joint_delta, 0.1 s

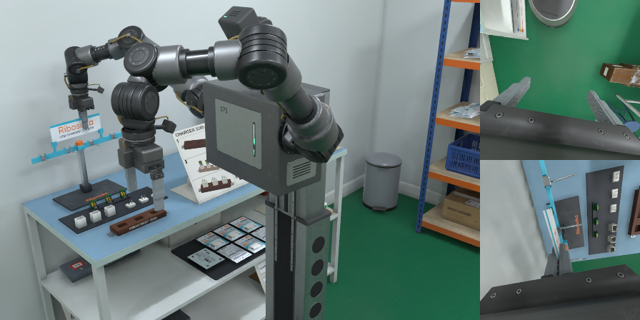R joints -14 118 -24 66 -64 40 64, 296 -795 1090, 0 0 -100, -16 99 0, 1. L joints 137 17 -125 88 -74 45 153, 546 204 1232, 0 0 -100, 0 100 0, 110. Torso joints 778. Base. Camera 978 1101 1703, -57 -73 -38, -79 62 -2

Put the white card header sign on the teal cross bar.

R497495503501503494503499 L500500500499500500500500 B500500500
